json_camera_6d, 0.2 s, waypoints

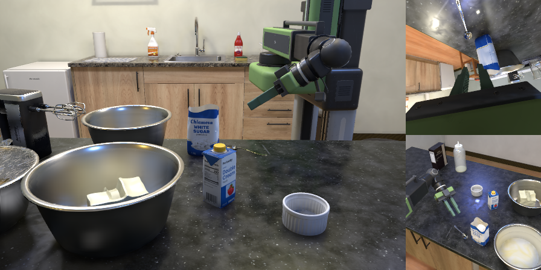R 151 -92 981, -73 45 52, -43 30 -85, 23. Camera 396, -1 -94 -33
{"arm": {"position": [0.151, -0.092, 0.981], "rotation": [0.538, 0.843, 0.025, -0.430, 0.299, -0.852], "gripper": 0.023}}

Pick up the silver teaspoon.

{"arm": {"position": [0.151, -0.067, 0.990], "rotation": [0.537, 0.843, 0.025, -0.430, 0.299, -0.852], "gripper": 0.023}}
